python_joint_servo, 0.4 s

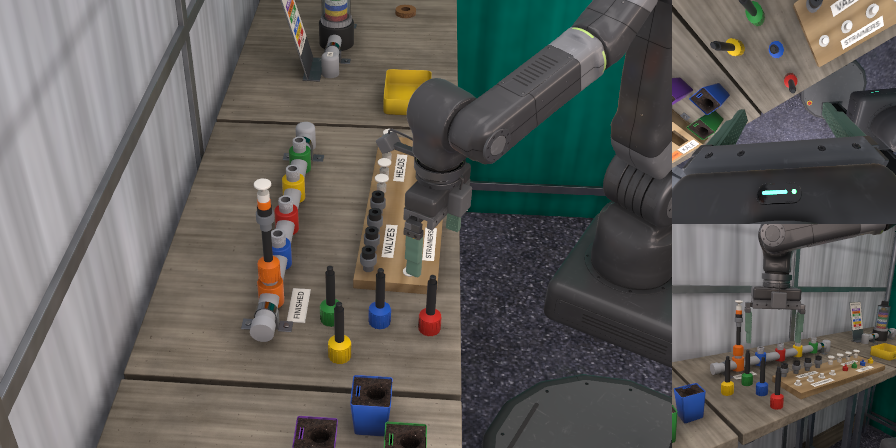R joints -72 21 84 0 76 72, 260 400 192, 0 0 -100, 0 -100 0, 110. Torso joints 404. Base. Camera -201 1345 1063, 43 -65 -62, -84 -55 -1
arm.servo_j([-1.253, 0.364, 1.460, 0.000, 1.318, 1.253])
arm.gripper.move(0.110)
torso.move(0.404)
base.move(0.000, 0.000, 0.000)

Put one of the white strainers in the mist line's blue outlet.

base.move(0.008, -0.021, 0.014)
